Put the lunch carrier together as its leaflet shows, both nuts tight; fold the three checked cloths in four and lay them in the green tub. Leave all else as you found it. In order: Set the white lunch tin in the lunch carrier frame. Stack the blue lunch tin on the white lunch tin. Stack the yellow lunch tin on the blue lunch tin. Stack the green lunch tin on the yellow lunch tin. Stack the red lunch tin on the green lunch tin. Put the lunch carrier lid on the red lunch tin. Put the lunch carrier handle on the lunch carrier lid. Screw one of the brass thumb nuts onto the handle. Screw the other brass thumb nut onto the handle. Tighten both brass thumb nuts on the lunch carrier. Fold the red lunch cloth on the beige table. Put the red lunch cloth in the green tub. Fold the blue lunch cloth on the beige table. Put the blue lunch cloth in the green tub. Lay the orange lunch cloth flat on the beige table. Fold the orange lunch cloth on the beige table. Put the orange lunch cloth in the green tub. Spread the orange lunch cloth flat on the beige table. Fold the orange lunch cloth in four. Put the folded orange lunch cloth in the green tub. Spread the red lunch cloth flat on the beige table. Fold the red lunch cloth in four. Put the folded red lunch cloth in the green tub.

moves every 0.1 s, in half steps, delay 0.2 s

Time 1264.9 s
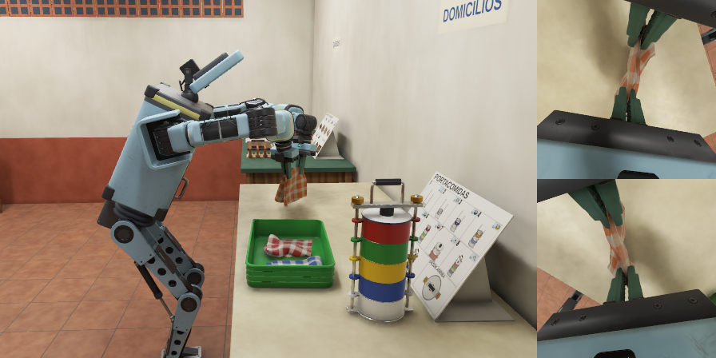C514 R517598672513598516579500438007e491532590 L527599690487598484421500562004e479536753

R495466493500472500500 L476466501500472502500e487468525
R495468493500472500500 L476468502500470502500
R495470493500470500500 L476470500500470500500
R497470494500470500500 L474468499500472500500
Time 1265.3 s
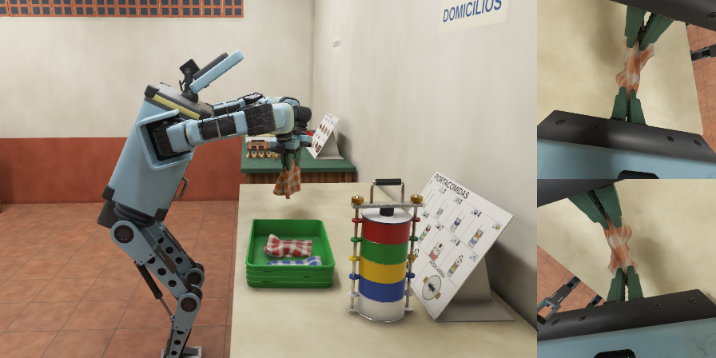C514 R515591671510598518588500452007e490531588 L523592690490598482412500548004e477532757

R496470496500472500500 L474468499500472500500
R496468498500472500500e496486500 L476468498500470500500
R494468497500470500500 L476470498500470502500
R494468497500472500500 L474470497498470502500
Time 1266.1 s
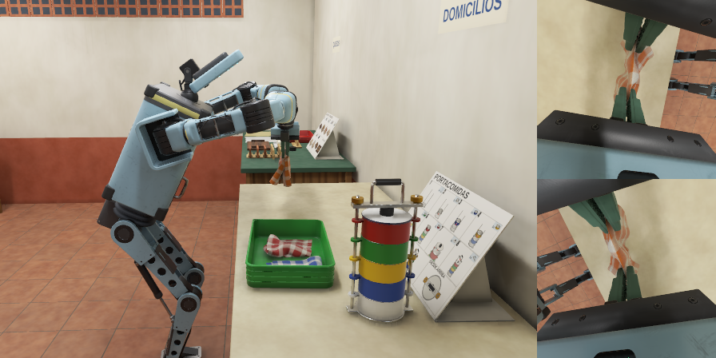C514 R513577669500598521600500496004e489528586 L511578689499598480400500504004e470518765

L496496500
hold
R500500500
hold
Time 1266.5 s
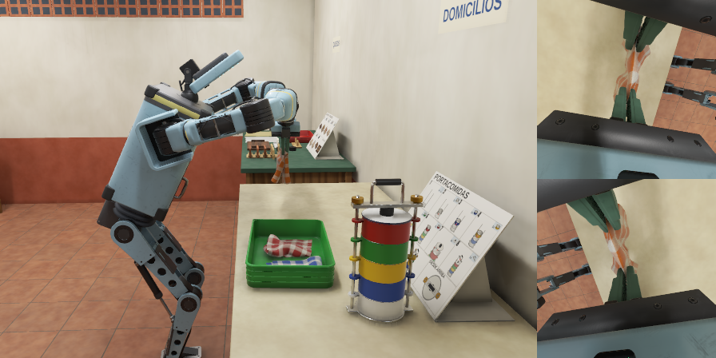C514 R513575669499598521600500502004e489528586 L510576689501598480400500498004e469516766

hold
hold
hold
hold
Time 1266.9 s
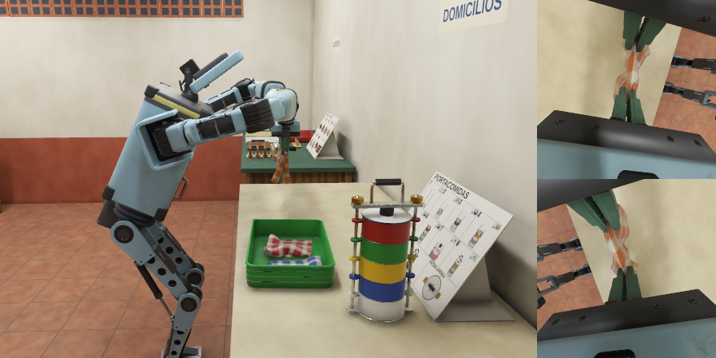C514 R513575669499598521600500502004e489528586 L510576689501598480400500498004e469516766

hold
hold
hold
hold
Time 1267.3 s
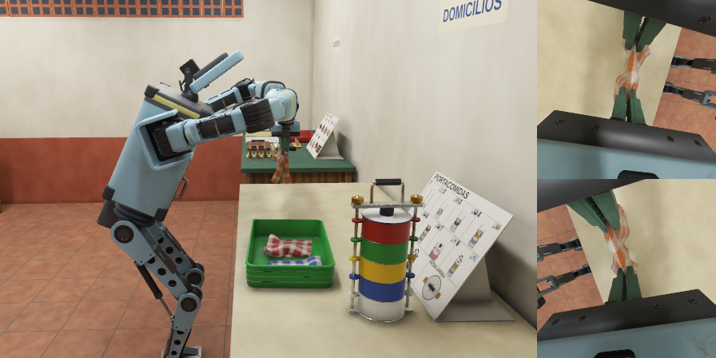C514 R513575669499598521600500502004e489528586 L510576689501598480400500498004e469516766

B500498500
B500495500
B500492500
B499489500
B499487500
B500484500
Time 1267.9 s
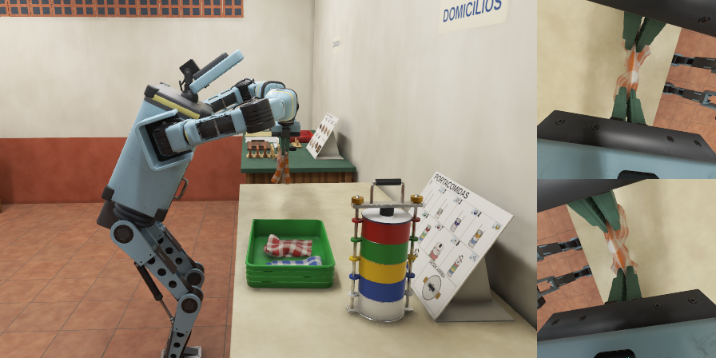C514 R513575667499598521600500502004e489528582 L510576687501598479400500498004e469516762

B500482500
B499480500
B499477499
B499475499
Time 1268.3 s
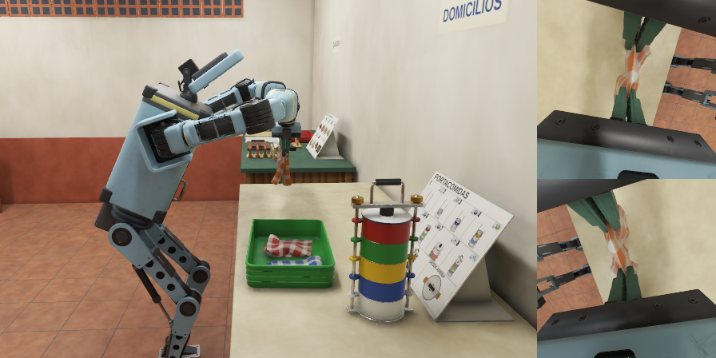C514 R514575659499598521600500502004e489528575 L511576679500598480400500498004e470516755

B499473500
B499471500
B499470500
B499468500
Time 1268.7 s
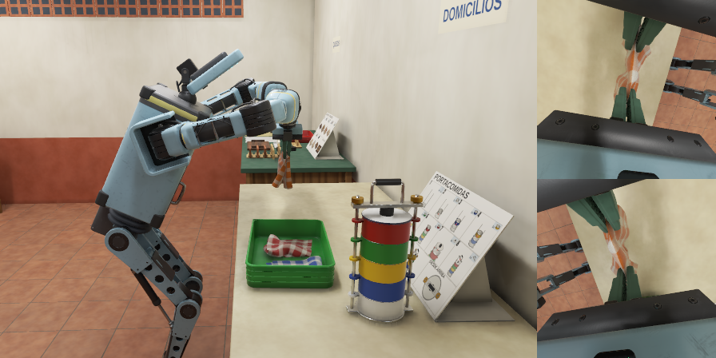C514 R515575648499598521600500502004e490528563 L512576668500598480400500498004e471516743

B499466500
B498464500
B498463499
B499462499
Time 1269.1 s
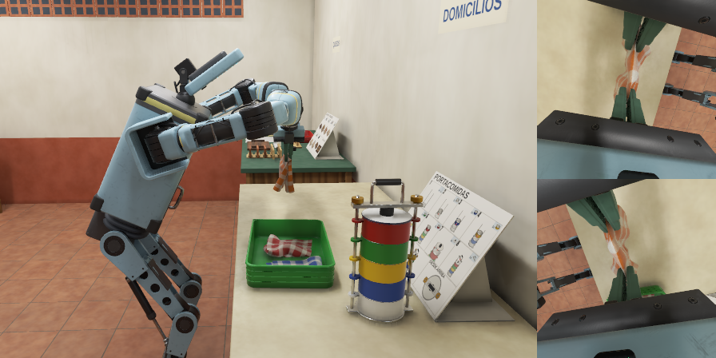C514 R516575634499598521600500502004e491528548 L513576654500598479400500498004e472516728

B499462500
B499462500
B498461500
B498460500
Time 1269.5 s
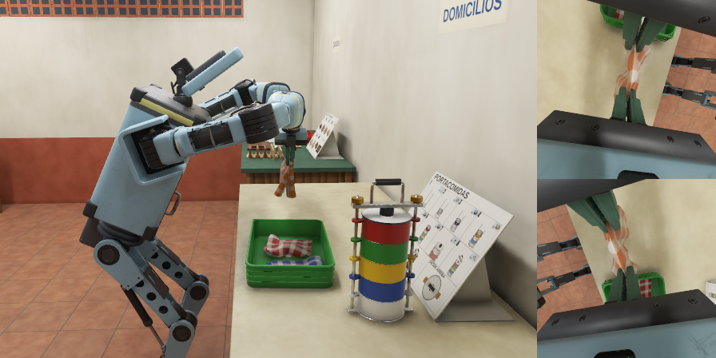C514 R517575619499598521600500502004e492528535 L514576639500598480400500498004e473516716

B499460500
B499460499
B498460499
B498462500
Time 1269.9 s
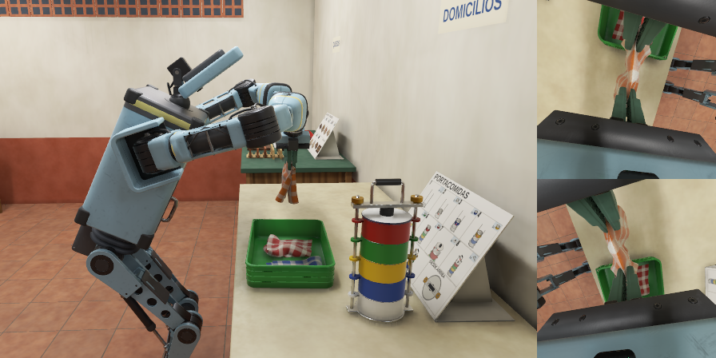C514 R518575601500598521600500502004e493528518 L515575621501598480400500498004e474516698

B499462500
B499463500
B499464500
B499465499
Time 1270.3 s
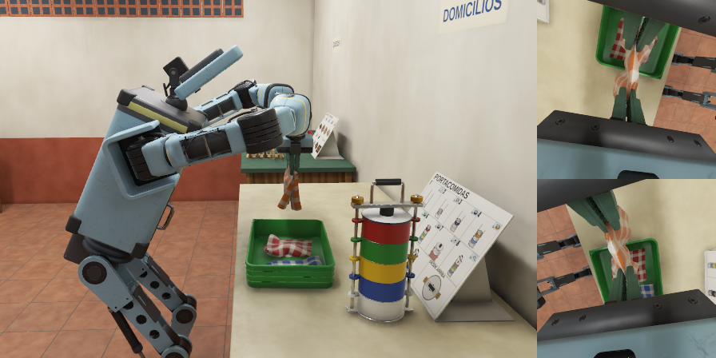C514 R519575582500598521600500502004e494528497 L516575602500598480400500498004e476516677

B499466499
B498468500
B498469500
B499471500
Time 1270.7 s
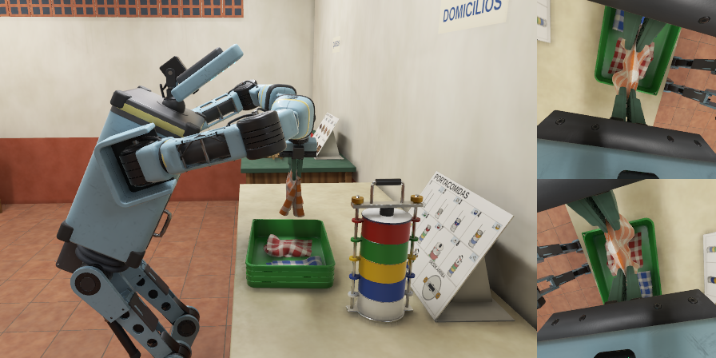C514 R520575567500598521600500502004e495528482 L517576587500598480400500499004e477516662

B499473500
B499475500
B499478500
B500480500
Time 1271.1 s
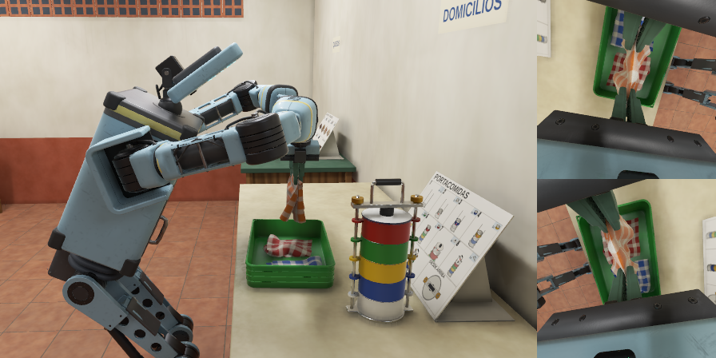C514 R521575554499598521600500502004e496528470 L518576574500598480400500499004e478516650

B500482500
B499485499
B499488499
B500490500
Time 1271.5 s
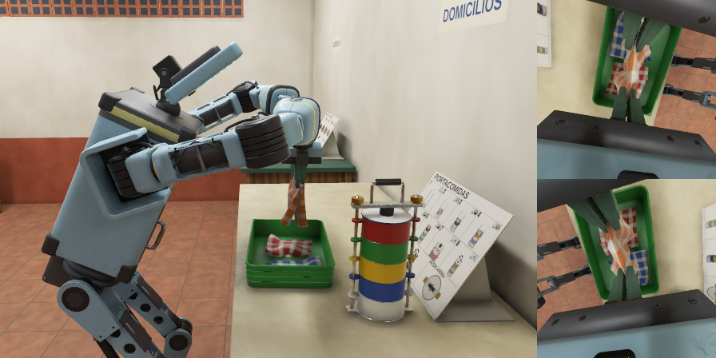C514 R522575546499598521600500502004e496528462 L519576566500598480400500499004e478516642

B500492501
B500495500
hold
hold
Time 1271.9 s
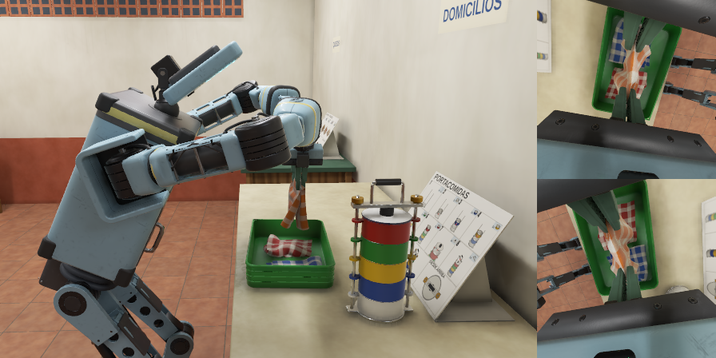C514 R522575542500598521600500502004e497528459 L519576562500598480400500499004e478516639

hold
hold
hold
hold
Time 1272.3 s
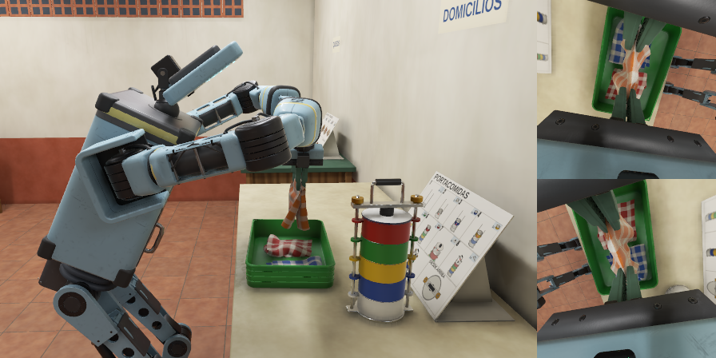C514 R522575542500598521600500501004e497528458 L519576562500598479400500499004e479516639

hold
hold
hold
hold
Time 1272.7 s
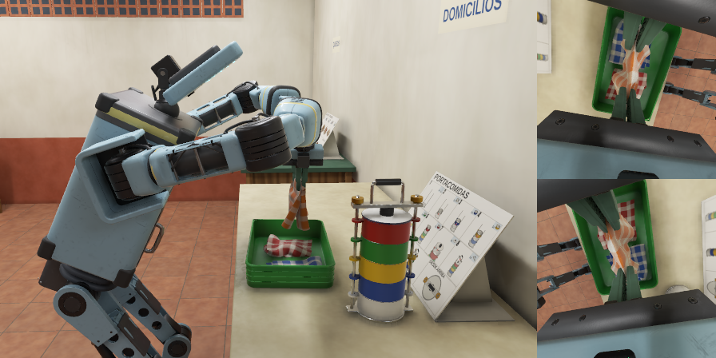C514 R522575542500598521600500501004e497528458 L519576562500598480400500499004e479516639

hold
hold
hold
hold
